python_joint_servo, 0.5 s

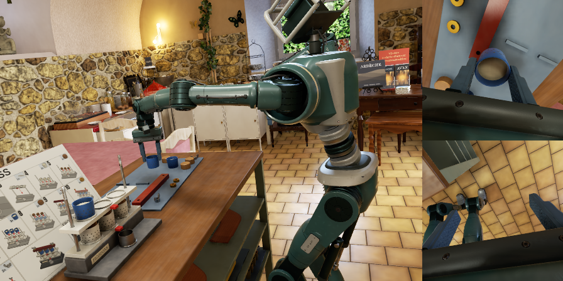R joints -28 116 18 125 102 -67 43, 349 -330 982, 0 0 -100, 0 -100 0, 110. L joints 98 28 -112 52 -73 80 -37, 614 264 968, 0 0 -100, 86 52 0, 50. Torso joints 413. Base. Camera -355 1191 1341, 57 -78 -25, -82 -55 -13
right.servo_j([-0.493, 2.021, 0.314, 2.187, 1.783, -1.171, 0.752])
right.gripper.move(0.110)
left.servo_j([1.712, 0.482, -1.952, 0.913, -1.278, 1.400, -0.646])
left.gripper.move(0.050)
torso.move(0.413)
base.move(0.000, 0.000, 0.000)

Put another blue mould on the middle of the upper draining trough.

right.servo_j([-0.493, 2.020, 0.314, 2.188, 1.783, -1.172, 0.753])
left.servo_j([1.772, 0.691, -1.954, 1.045, -1.311, 1.429, -0.775])
left.gripper.move(0.042)
